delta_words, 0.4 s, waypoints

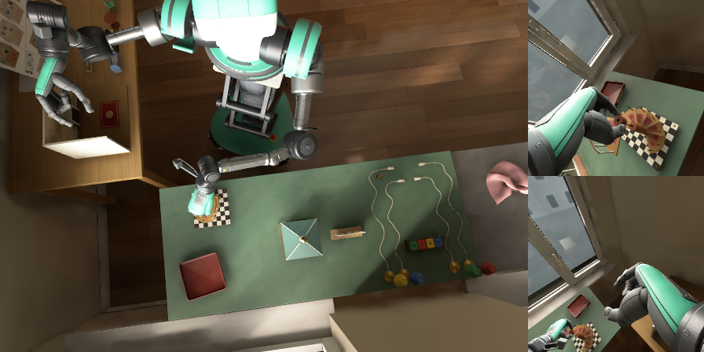R -470 706 286, 45 67 -59, -79 -1 -62, 28, tips 15 17 125, 15 76 125, 6 44 74, -10 40 66, -21 39 60. L -227 1057 90, -3 100 1, 40 0 92, 8, tips 16 -31 124, 16 -61 125, 7 -45 62, -10 -43 56, -22 -42 51. Base. Camera 2022, 0 98 18, 100 0 0

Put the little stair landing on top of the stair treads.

R right 0 close 1t500500500i500500500m500500499r500500500l500500500 L down 6 cw 1 close 8t500488497i502513496m500500500r500501500l501500500 B500500500
